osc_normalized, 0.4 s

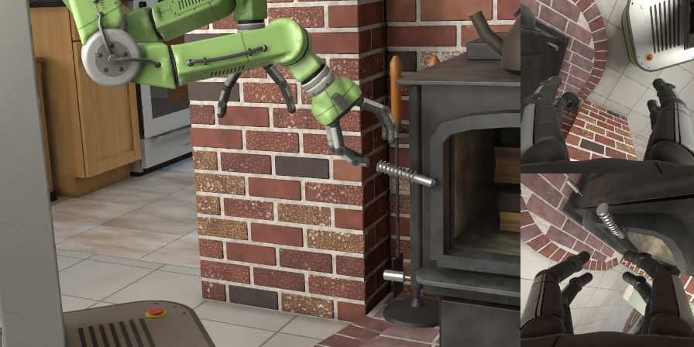R 517 -239 658, 61 -11 -79, 79 -7 61, 48, tips 18 -32 147, 18 32 146, -18 32 146, -18 -32 146. L 383 69 698, 0 -5 -100, -95 33 -2, 126, tips 18 74 147, 18 -74 147, -18 -74 147, -18 74 147. Camera -112 -1678 991, 27 94 -23, 96 -28 -5

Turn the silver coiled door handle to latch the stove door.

[0.000, 0.000, 0.000, 0.000, 0.000, 0.000, 0.24, 0.000, 0.000, 0.000, 0.000, 0.000, 0.000, 0.000, 0.000, 0.000, 0.000, 0.000, 0.000, 0.000, 0.004, -0.053, 0.000, 0.000, 0.000, -1.00, 0.000, 0.000, 0.000, 0.000, 0.000, 0.000, 0.000, 0.000, 0.000, 0.000, 0.000, 0.000]
